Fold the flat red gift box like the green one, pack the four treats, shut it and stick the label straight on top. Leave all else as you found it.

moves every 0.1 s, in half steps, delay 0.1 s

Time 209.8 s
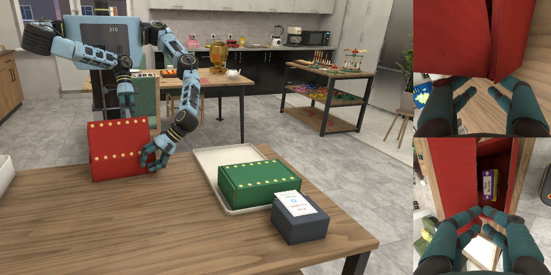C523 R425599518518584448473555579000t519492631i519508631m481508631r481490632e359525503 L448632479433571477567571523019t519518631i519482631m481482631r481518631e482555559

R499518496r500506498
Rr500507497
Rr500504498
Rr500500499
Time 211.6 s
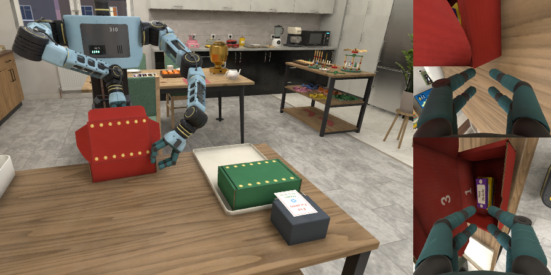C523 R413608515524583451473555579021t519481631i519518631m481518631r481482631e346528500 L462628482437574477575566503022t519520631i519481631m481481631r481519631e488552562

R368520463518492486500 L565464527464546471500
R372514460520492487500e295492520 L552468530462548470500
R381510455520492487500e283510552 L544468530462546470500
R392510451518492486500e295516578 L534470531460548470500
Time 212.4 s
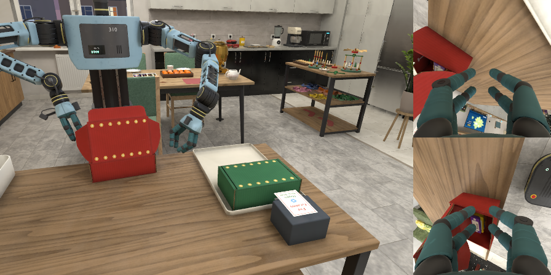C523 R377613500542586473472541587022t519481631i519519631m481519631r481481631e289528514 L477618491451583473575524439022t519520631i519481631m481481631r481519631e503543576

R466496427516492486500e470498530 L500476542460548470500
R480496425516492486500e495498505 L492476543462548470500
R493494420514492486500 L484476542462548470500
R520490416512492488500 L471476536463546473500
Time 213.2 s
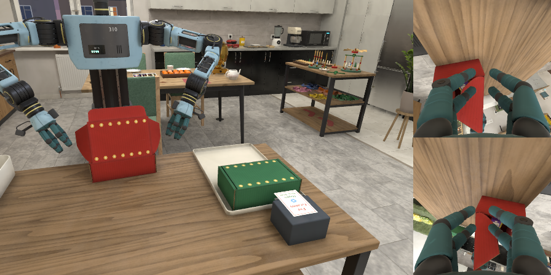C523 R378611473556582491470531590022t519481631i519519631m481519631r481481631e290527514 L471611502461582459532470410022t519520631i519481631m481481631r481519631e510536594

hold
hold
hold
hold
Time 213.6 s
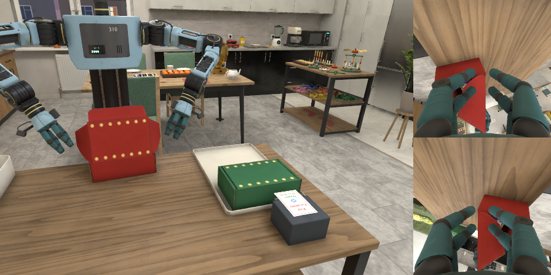C523 R379610472556582491470531590022t519481631i519519631m481519631r481481631e291528512 L470610503461582458530469410022t519520631i519481631m481481631r481519631e511536594

R502500502
L500500500
R501500504 L500500502
L500500502
hold
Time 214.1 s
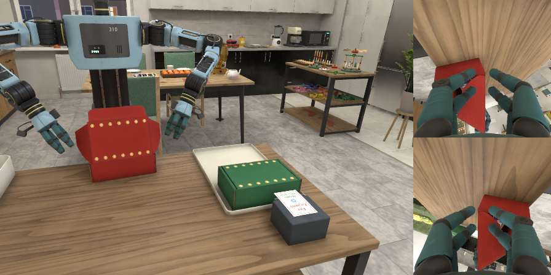C523 R379610472556582491470531590022t519481631i519519631m481519631r481481631e291528512 L470610503461582459530469410022t519520631i519481631m481481631r481519631e511536594

hold
R516498504502500500500 L484498496502498500500
R529498506502498500500 L469498490
R541498508504498503500e536492475 L460498486504498501500
R543498508 L458498486504498503500
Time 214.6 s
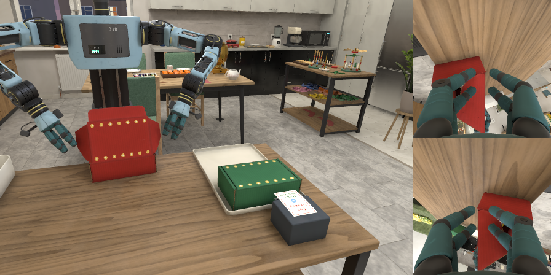C523 R384611473556583492469529590022t519481631i519519631m481519631r481481631e295528510 L466610501461583459531470410022t519520631i519481631m481481631r481519631e510537591

R545496512 L456498486
R546496517 L452498485
R548498519 L451498487
R548500521 L449498487
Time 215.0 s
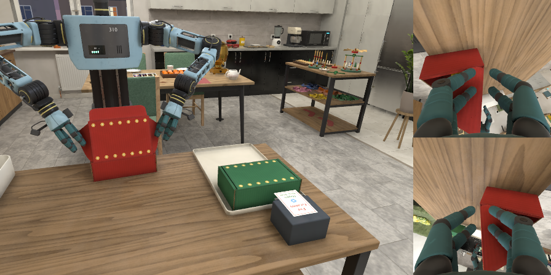C523 R391610474555583493469529591022t519481631i519519631m481518631r481481631e299527507 L460610498461583460532471410022t519520631i519481631m481482630r481519631e509538588

R548500521 L449500487500500500500m500498501e487502464
R546500519 L450500485
R535498513 L463498489m500498501
R513498506 L486498496
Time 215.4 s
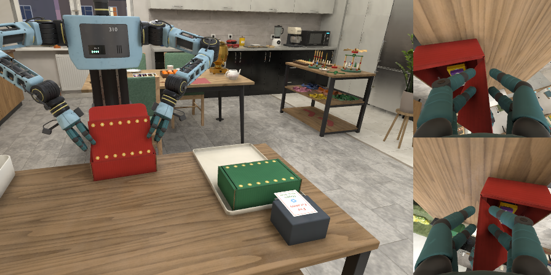C523 R399610477555583493468529590022t519481631i519519631m481519631r481481631e305526504 L451610496461583460532472409022t519520631i519481631m481481631r481519631e507538582

R477498495m500501500 L523498511
R444498484 L554498522
R423498475 L576500531r500499500
R421500475m500498500e450504527 L578498531m500502500
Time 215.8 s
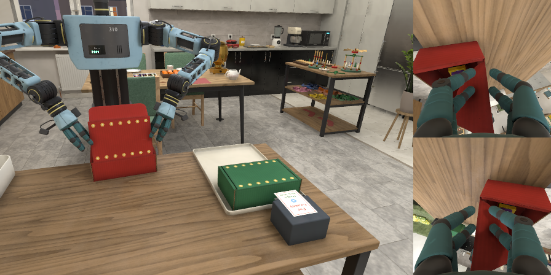C523 R394610476555583493469529591022t519481631i519519631m481521631r481480631e303527505 L456610497461583460532472410022t519520631i519481631m481479632r481520631e507538584

R444500482e471500516 L556498522
R471500492
L508502503
hold
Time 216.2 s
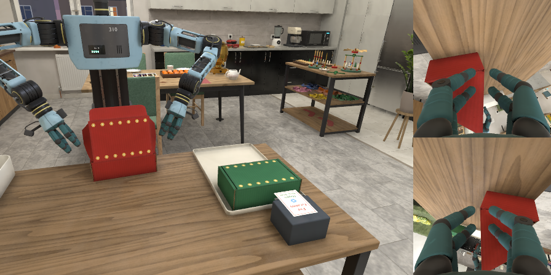C523 R385610472555583493469529591022t519481631i519519631m481519631r481481631e296527509 L465610501461583460532472410022t519520631i519481631m481481632r481519631e510537590

hold
hold
hold
L499496504
R499498504
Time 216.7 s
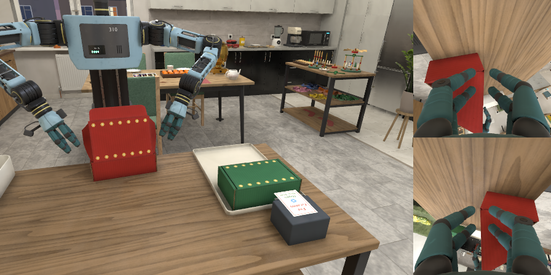C523 R385610472555583493469529591022t519481631i519519631m481519631r481481631e296527509 L465610501461583460532472410022t519520631i519481631m481481632r481519631e510537590

hold
L498498502
hold
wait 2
R512490514503498496500 L485492504497502504500
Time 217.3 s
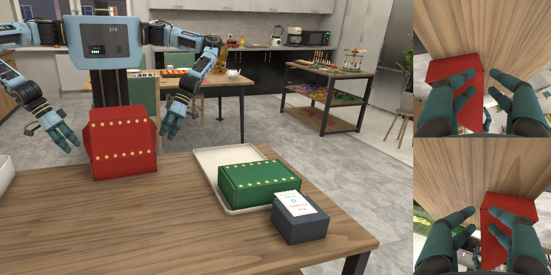C523 R385610473555583493469529591022t519481631i519519631m481519631r481481631e296527509 L465610501461583460532472410022t519520631i519481631m481481632r481519631e510537591

R527484524503496492500 L469484504497502508500
R538484530503498492500 L457484502497502508500
R543488526501498494500 L454488496497502506500
R545492522 L455494490
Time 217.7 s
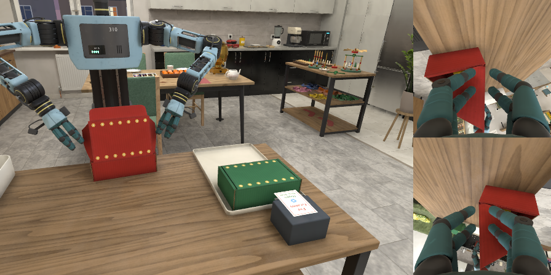C523 R390608476558581495469528591022t519481631i519519631m481519631r481481631e298527508 L460608501458581459532471410022t519520631i519481631m481481632r481519631e509537590

R546496519 L453496487m500500499e491500466
R546498519500500498500 L452496485
R544498518e537492481 L453496487
R530498514e526494487 L467498491
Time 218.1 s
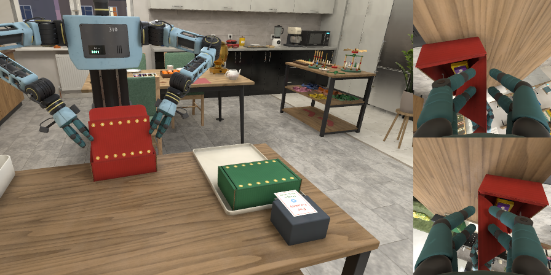C523 R397608479559581495468529590022t519481631i519519631m481519631r481481631e301527506 L453608499457580459532471410022t519520631i519481631m481481631r481519631e508537586

R515498508
R505498505
hold
hold
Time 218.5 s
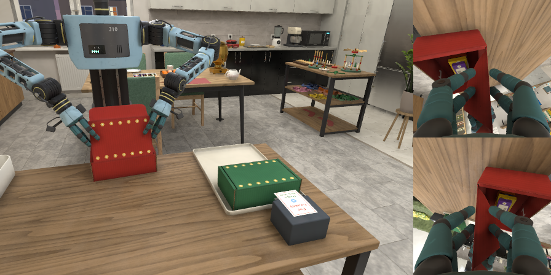C523 R401607480559580495468529590022t519481631i519519631m481520631r481480631e305526504 L449607497457580459531471410022t519520631i519481631m481480631r481520631e507537583

R500498500t500504500i500496500 Lt500496501i500504500m500499501
Rt500505499i500493498m500492498r500508498 L500498500
R500498498t500510496i500485494m500483494r500516494 L500498498t500496500m500499500
R500500500496500499500t500514494i500478490m500475489r500524489 L500500498496500499500t500498498i500506497m500507498r500493498
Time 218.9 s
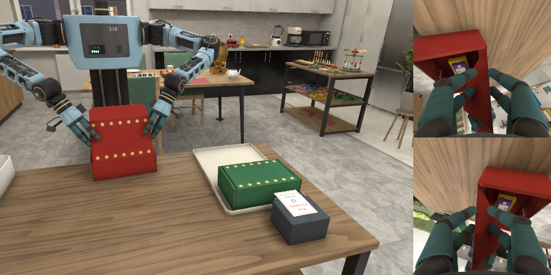C523 R401607480559580495468529590014t519485631i519515630m481519631r481482631e305526504 L449607497457580459532471410016t519516632i519484631m481479631r481520631e507537583

R497506508484500496500t500510495i500484492m500479490r500521490 L497506508485500494500t500493496i500514494m500517494r500484494
R493510519473500490500t500503499i500495498m500488495r500513495 L495510520473500490500t500488494i500521489m500525489r500476489
R490514527465500487500t500495502i500506503m500499500r500501500 L492514527465500487500t500488495i500519490m500525489r500476489
R492514527462500485500t500497501i500505502r500502499 L492514525461500487500t500490496i500514492m500521490r500477489
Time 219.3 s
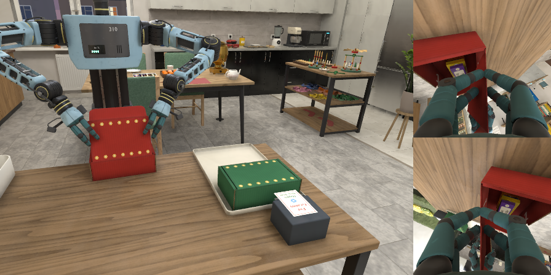C523 R401609482563576485470542586000t519491628i519504626m481509628r481490628e302527506 L449609499460576449530458414000t519509627i519497626m481491627r481510628e508538587

R493518519460500484500t500494503i500510505m500506503r500495503 L493516519460500486500t500496499i500505498m500508497r500489496
R497518508460500484500m500507503r500494503 L497518510460500486500t500504502i500495503m500498502r500500501
R501518492465502487500t500497502m500507503r500495503 L501518496467500489500t500506503i500492504m500495503r500503502
R507514479473502490500r500497502 L506518483475500492500t500506503i500488504m500492504r500506503
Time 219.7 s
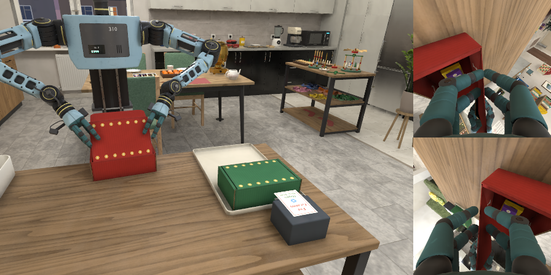C523 R400612484569565469474563574011t519486631i519513630m481516631r481485631e295541512 L448611500466565432525437426001t519511629i519494628m481490628r481512629e508545594

R505508478m500501501r500500501 L507512481484500496500m500493504r500505502
Rm500499501r500501500 Li500494502r500503502
R500500498m500498500r500502499 L500500498r500500501
R500498502498500500500m500497500r500503499 Li500500501
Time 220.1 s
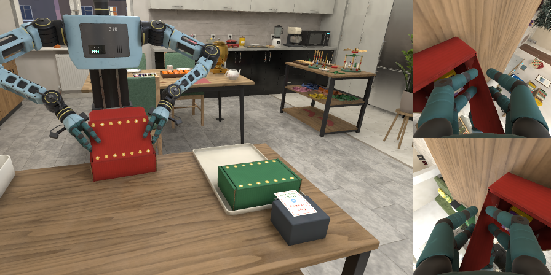C523 R401613481570562464476568570012t519485631i519514631m481518633r481483632e295544514 L449613498467561428524432431014t519515631i519485631m481482632r481518632e507548595

Rm500496499 Lm500501500r500498499
Rr500504499 Lm500502500r500497499
Rm500496498 Lm500503500
Rm500495498r500505498 Lm500503499r500497499
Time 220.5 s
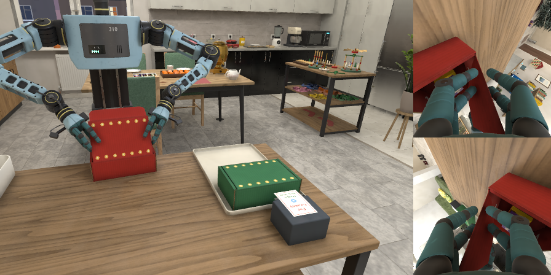C523 R401613481570561464476568569012t519486631i519514631m481517632r481483632e295544514 L449613498467561428524432431013t519515631i519485631m481482633r481517632e507548595

Rm500495498 L498498500m500504499r500496499
Rm500494498r500505498
Rr500505498 Lm500505498
Rm500494498r500505498 Lr500496498
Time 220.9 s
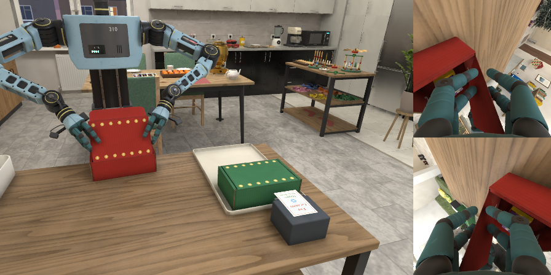C523 R401613481570561464476568569012t519486631i519514631m481516632r481484631e295544514 L449613497467561428524432431013t519515631i519486631m481483632r481516632e507548594

Lm500505498
Rm500494498r500505498 Lm500506498r500496498
hold
Rm500494498r500506498 Lm500506498
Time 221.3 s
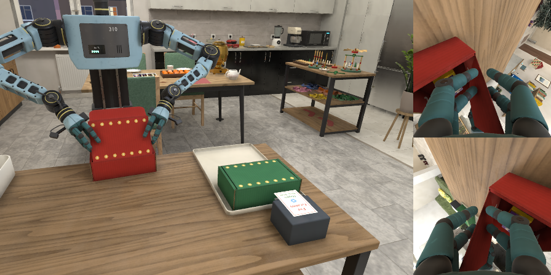C523 R401613481570561464476568569012t519486631i519514631m481515631r481485631e295544514 L449613497467561428524432431013t519515631i519486631m481484632r481515631e507548594

Lr500496499
hold
Lm500506498
R497500508 L497500508r500495499
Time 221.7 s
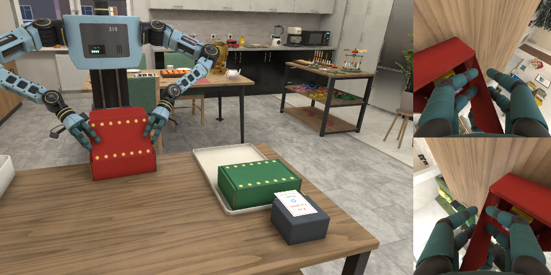C523 R401613481570561464476568569012t519486631i519514631m481515631r481485631e295544514 L449613497467561428524432431013t519515631i519486631m481484631r481515631e507548594

R491500521 L491498521m500507497r500495498
R487498533 L487498533
R487498539 L484498540
R489498533r500506499 L487498533500498500500
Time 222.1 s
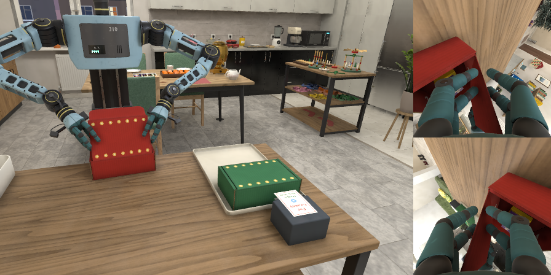C523 R399613485570561464476568569012t519486631i519514631m481514631r481486631e293545516 L447613502467561428524432431013t519515631i519486631m481486630r481514631e507548598

L493500519
Rm500495499 Lm500505499
L500500502
Lm500504499r500496499
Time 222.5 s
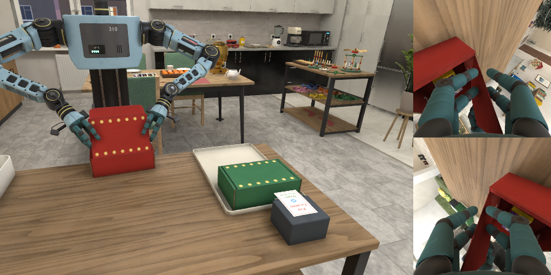C523 R399613487570561464476568569012t519486631i519514631m481514631r481486631e292545517 L446613504468561428525432431013t519515631i519486631m481487630r481514631e507549599

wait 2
Rr500504498 Lm500503499
L500500502
R500500500
Lm500503500
Rm500497498 Lm500502500
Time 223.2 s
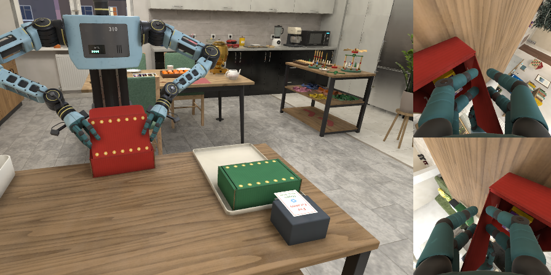C523 R399613487570561464476568569012t519486631i519514631m481514631r481486631e292545516 L446613504468561428525432431013t519515631i519486631m481487631r481514631e507549599

Rm500497499 Lr500497499
Rr500503499 L500500502
R498502502m500497499
R497506508 L497506510m500502499
R494514515500498500500 L494512515
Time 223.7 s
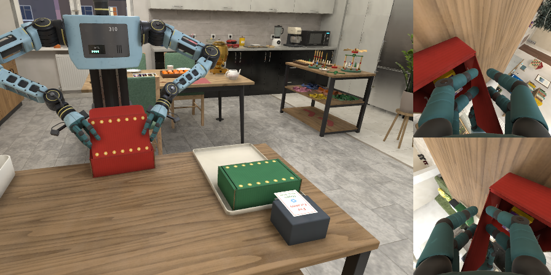C523 R399613487570561464476568569012t519486631i519514631m481514631r481486631e292545517 L446613504468561428525432431013t519515631i519486631m481486631r481515631e507549599

R493518519 L493518521
R493520519m500498499 L493520519m500501500r500496499
R494514513r500503499 L494514515
R497508508 Lm500501500
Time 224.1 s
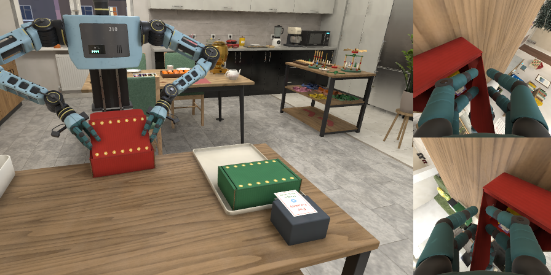C523 R397616490571561465475568569012t519486631i519514631m481513631r481486631e291547518 L445616507468561428525432431013t519515631i519486631m481486631r481515631e507551601

Rr500503500
Rm500499500
hold
Rr500503499 Lm500501500
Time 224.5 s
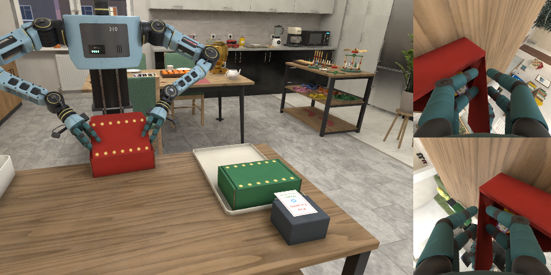C523 R397616490571561465475568569012t519486631i519514631m481514630r481485631e291547518 L445616508468561428525432431013t519515631i519486631m481486631r481515631e507551602

Lr500495499
L502500502t500505500i500494500m500495500r500501499
L517500506m500494499r500502499
Rm500499500 L535500513m500494499r500503499
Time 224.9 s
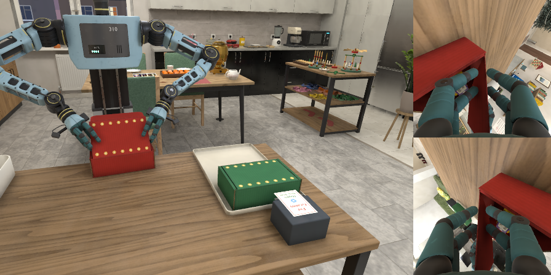C523 R397616490571561465475568569012t519486631i519514631m481514631r481485631e291547518 L445616508468561428525432431018t519517631i519483631m481484631r481516631e507550602

L548500517m500496499r500502499
L554498522500498500500m500498499r500502499
L563492523507490505500m500500501r500502500
L568484522517480510500m500501501r500502501
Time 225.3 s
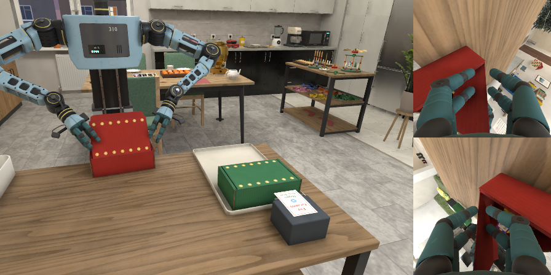C523 R397616490571561465475568569012t519486631i519514631m481514631r481485631e291547518 L454616511468562428525432431024t519520631i519480631m481479630r481519630e509545607

L555472514530466518500
R500500502r500504498 L532466502539456526500
L507460495544450528500
L491460489546448531500
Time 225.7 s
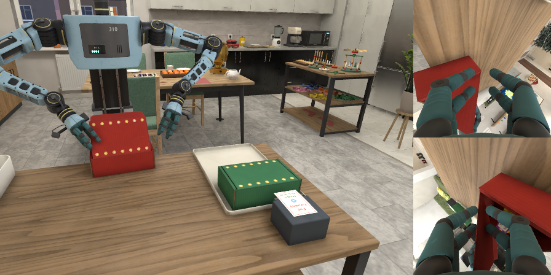C523 R397616490571561465475568569012t519486631i519514631m481514631r481485631e291547518 L463612513474569433544446428024t519520631i519480631m481479631r481520631e511539608

L482462487548448531500
L478466483548448531500
Rm500499500r500505499 L473470480548448531500
L467474477546448529500
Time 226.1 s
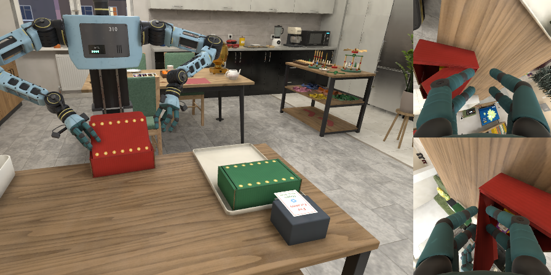C523 R397616490571561465475568569012t519486631i519514631m481515631r481485631e291547518 L461606510479582447574478436024t519520631i519480631m481480631r481520631e511538602

L461478474546448529500
L456484472546448529500
L452488471546448531500
L448492470546448531500
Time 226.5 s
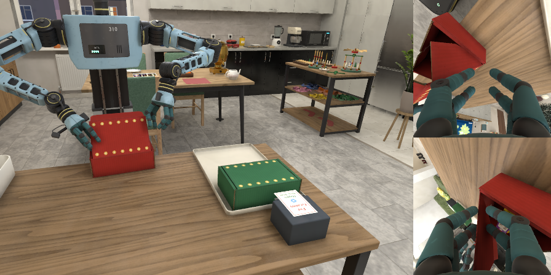C523 R397616490571561465475568569012t519486631i519514631m481515631r481485631e291547518 L454603506477591466592509461024t519520631i519480631m481480631r481520631e508541589

L443498474544450528500
Rr500505498 L442506480541456526500
L444518496528468518500e474512456
L450526509516480512500e483514477
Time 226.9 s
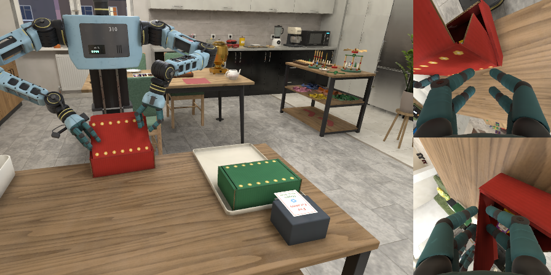C523 R397616490571561465475568569012t519486631i519514631m481515631r481485631e291547518 L445602502468593484595532497024t519520631i519480631m481480631r481520631e502544576

L468520514
Rr500506498
Rm500497499r500505499
hold
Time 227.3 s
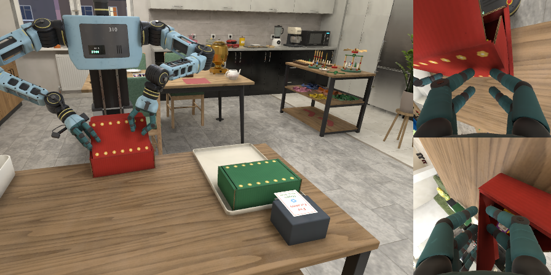C523 R397616490571561465475568569012t519486631i519514631m481516632r481487630e291548518 L438606503465593488593536507024t519520631i519480631m481480631r481520631e500546573

hold
Rr500503499
R490500499t500494500i500506500m500503499r500496499
R475500492m500504499r500494500
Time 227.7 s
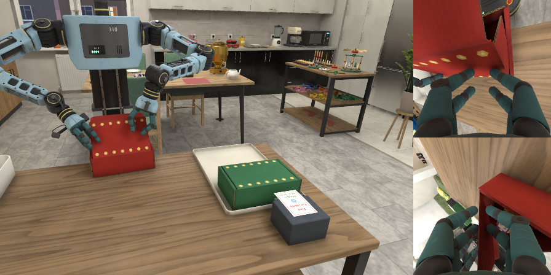C523 R397616490571561465475568569014t519485631i519515631m481516631r481487631e291548518 L438606503465593488593536507024t519520631i519480631m481480631r481520631e500546573

R456500486m500504499r500494500
R440498480r500495500
R428498478r500497500
R423498475
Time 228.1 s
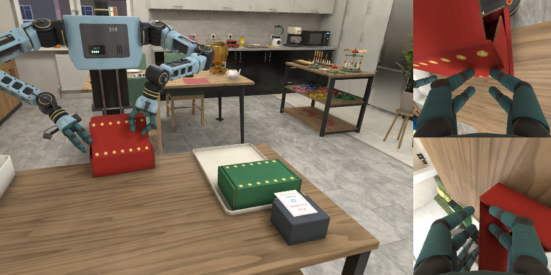C523 R389617487571561465475568569024t519480631i519520631m481520631r481481630e287545521 L438606503465593488593536507024t519520631i519480631m481480631r481520631e500546573

R436498481
R463498489
hold
hold
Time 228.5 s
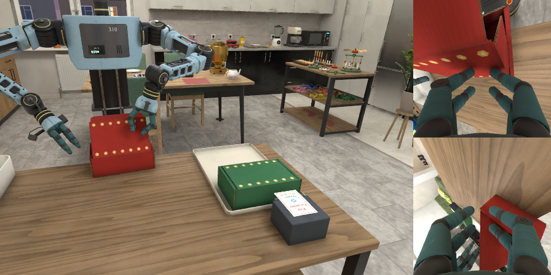C523 R379616484571561465475568569024t519480631i519520631m481520631r481480630e281540525 L438606503465593488593536507024t519520631i519480631m481480631r481520631e500546573

hold
R498474512507512519500t500504500i500495500m500496500r500504500e502472486 Lt499500500
R494448527517520539500e510452475
R494428544524524556500t500504500e519446464
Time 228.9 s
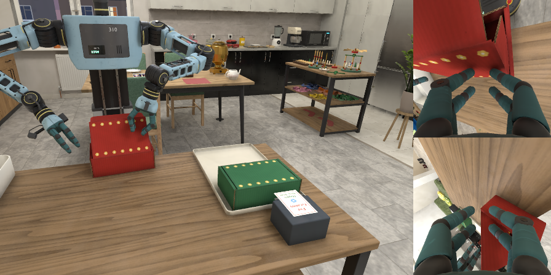C523 R379613485563568463474563573018t519482631i519517631m481518631r481482630e281536524 L438606503465593488593536507024t518520631i519480631m481480631r481520631e500546573

R494424556530524563500t500504500i500495500m500496500r500504500
R501422565529524565500t500504500i500495500 Lt501500500
R508422572528524562500t500504500i500495500m500496500r500503500
R525428584523520552500t500504500i500495500m500496500r500504500
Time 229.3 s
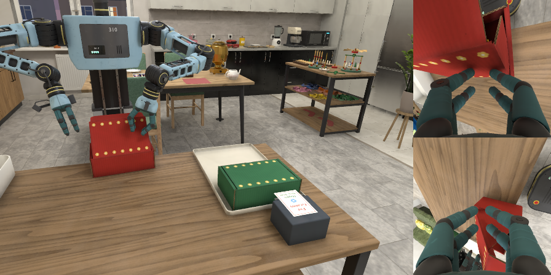C523 R378601493533589469468542585010t519486631i519512631m481515630r481486630e286530518 L438606503465593487593536507024t518520631i519480631m481480631r481520631e500546573

R543438597517516541500t500504500i500495500
R560452603511510526500t500504500i500495500m500496500r500504500
R572466603t500504500i500495500r500504500 L499500504
R585480599499502504500t500505500m500496500
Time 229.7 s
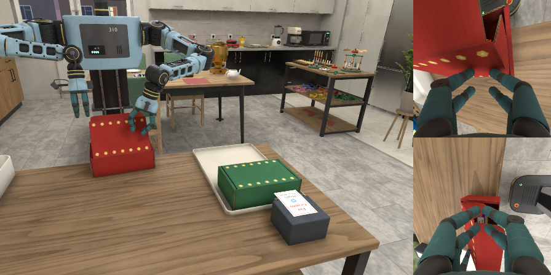C523 R385592510509597476468526591000t519491631i519507631m481511631r481489630e305526504 L438606503465593488593536507023t518519631i519480631m481480631r481520631e500546573

R592492592498500500500m500496501r500504501e645506472
R602502581494500497500t500504500r500504501e652502485 Lt501501501
R609510570493498495500m500496500r500504500e651498501
R615518560489498494500t500505498i500493497m500496498r500504498
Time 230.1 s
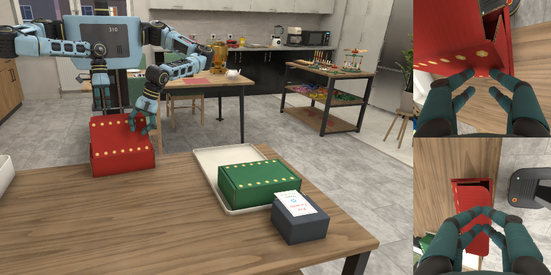C523 R402590525508596474469528591000t519494632i519507632m481507632r481493632e331527498 L438606503465593487593536507023t519519631i519480631m481480631r481520631e500546573

R612520554489500494500t500505498i500492497m500495498r500505498 Lt500502500
R580516537491500495500r500504498
Rt500505498m500495498r500505498
R509502505
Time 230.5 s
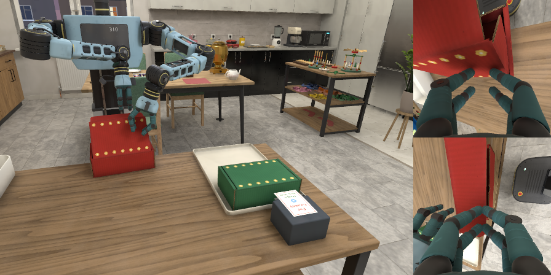C523 R420594533510594468469534589000t519494632i519506632m481507631r481494631e357529503 L438606503464593487593537507024t519520631i519480631m481480631r481520631e500546573

hold
Rt500504498i500493497
Rr500504498
hold
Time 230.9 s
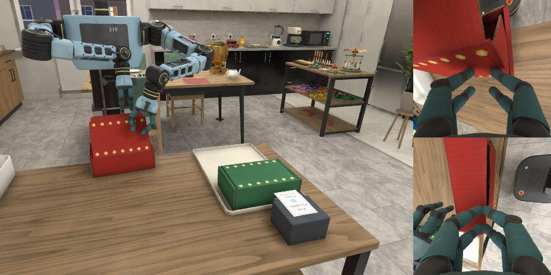C523 R420594533511594468469534589000t519494631i519506632m481507631r481494631e357529503 L438606503465593487593536507025t519521631i519480631m481480631r481520631e500546573

R498510500496500499500i500494497
R497532495490498497500
R497552492481498493500t500503498
R500562488473498490500
